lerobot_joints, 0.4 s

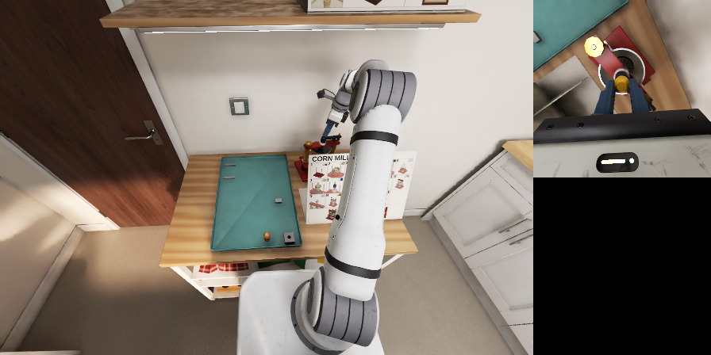R joints 16 43 71 11 64 -86, 706 -141 1103, 7 16 -98, 91 -42 0, 21. Torso joints 610. Base. Head -2 50. Camera 1 147 1638, 65 -2 -76, -4 -100 0
{"j1.pos": 15.7, "j2.pos": 43.4, "j3.pos": 71.5, "j4.pos": 11.2, "j5.pos": 64.1, "j6.pos": -85.8, "grip.pos": 19, "t1.pos": 610.1, "forward.pos": 0.0, "left.pos": 0.0, "turn_left.pos": 0.0, "pan.pos": -2.1, "tilt.pos": 49.7}

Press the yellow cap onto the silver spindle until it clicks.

{"j1.pos": 15.7, "j2.pos": 43.9, "j3.pos": 72.2, "j4.pos": 11.3, "j5.pos": 62.9, "j6.pos": -86.1, "grip.pos": 0, "t1.pos": 610.1, "forward.pos": 0.0, "left.pos": 0.0, "turn_left.pos": 0.0, "pan.pos": -2.2, "tilt.pos": 49.7}
